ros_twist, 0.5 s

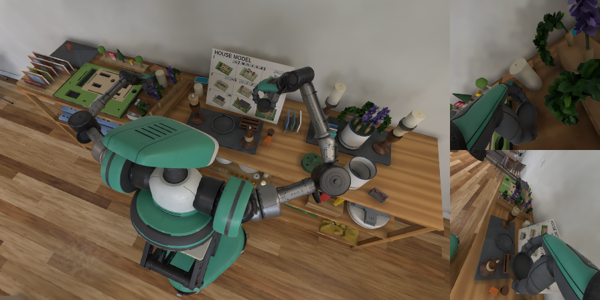R 487 -170 1110, 0 0 -100, 38 93 0, 54, tips 15 8 125, 24 76 125, 6 77 125, -11 43 56, -22 42 51. L 607 519 826, 1 0 -100, -98 -18 -1, 54, tips 15 -10 125, 24 -79 125, 6 -80 125, -10 -40 62, -21 -39 56. Base. Camera -127 -265 1815, 45 20 -87, 37 -93 -2

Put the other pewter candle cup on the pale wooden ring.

right_twist: {linear: {x: 0.000, y: 0.000, z: 0.000}, angular: {x: 0.00, y: 0.00, z: 0.00}}
right_gripper: {position: 0.039}
right_thumb: {thumb_x: 0.000, thumb_y: 0.000, thumb_z: 0.000}
right_index: {index_x: 0.000, index_y: 0.000, index_z: 0.000}
right_middle: {middle_x: 0.000, middle_y: 0.000, middle_z: 0.000}
right_ring: {ring_x: 0.000, ring_y: 0.000, ring_z: 0.000}
right_little: {little_x: 0.000, little_y: 0.000, little_z: 0.000}
left_twist: {linear: {x: -0.040, y: -0.040, z: 0.180}, angular: {x: 0.00, y: 0.00, z: 0.20}}
left_gripper: {position: 0.039}
left_thumb: {thumb_x: 0.000, thumb_y: 0.000, thumb_z: -0.002}
left_index: {index_x: 0.000, index_y: 0.000, index_z: 0.000}
left_middle: {middle_x: 0.000, middle_y: 0.002, middle_z: 0.000}
left_ring: {ring_x: 0.000, ring_y: -0.002, ring_z: -0.008}
left_little: {little_x: -0.002, little_y: -0.003, little_z: -0.007}
cmd_vel: {linear: {x: 0.000, y: 0.000}, angular: {z: 0.000}}
